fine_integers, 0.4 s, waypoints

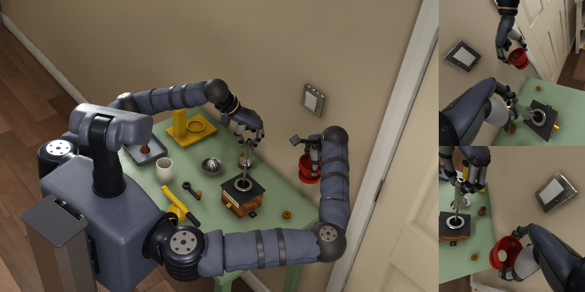R 630 -249 273, 0 0 -100, 77 63 0, 72, tips 15 4 124, 24 91 126, 7 92 126, -10 43 56, -22 42 51. L 560 -59 284, 0 -3 -100, -68 73 -2, 12, tips 15 -33 124, 24 -59 126, 6 -59 125, -10 -42 56, -22 -42 51. Base. Camera -521 -722 1449, 59 42 -68, 62 -78 5
63034,-24948,27332,13437,28376,1,7225,1516,406,12444,2359,9093,12615,658,9169,12558,-1031,4304,5605,-2202,4183,5101,55995,-5924,28421,11518,-29112,427,1154,1456,-3266,12383,2404,-5904,12562,589,-5935,12475,-1047,-4209,5593,-2188,-4154,5081,0,0,0

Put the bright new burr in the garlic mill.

62996,-24977,27379,13438,28371,4,5762,1650,3107,12181,2185,7697,12656,700,7774,12443,-1066,4253,5577,-2161,4183,5091,55882,-5924,24848,11303,-29155,525,4,1851,-5570,11481,2096,-4311,11962,553,-4828,11970,-1072,-4223,5573,-2109,-4074,5141,4,2,3
